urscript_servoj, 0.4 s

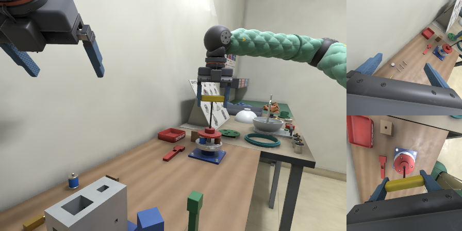R joints -39 120 57 122 -64 88 -62, 601 -311 194, 0 0 -100, -89 -45 0, 79. L joints 83 46 -51 114 -90 76 13, 743 102 288, 41 -62 -68, -82 -57 3, 110. Torso joints 455. Camera 393 293 283, 50 -84 -22, -85 -52 4
servoj([-0.6830, 2.0899, 0.9894, 2.1283, -1.1191, 1.5419, -1.0894]) # right
rq_move(71) # right
servoj([1.4494, 0.7975, -0.8963, 1.9886, -1.5710, 1.3227, 0.2277]) # left
rq_move(0) # left
set_torso([0.455])

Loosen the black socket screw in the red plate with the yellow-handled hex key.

servoj([-0.7643, 2.0680, 1.0890, 2.1263, -1.1354, 1.5919, -1.9717]) # right
rq_move(94) # right
servoj([1.4517, 0.7967, -0.8957, 1.9871, -1.5696, 1.3244, 0.2280]) # left
set_torso([0.453])
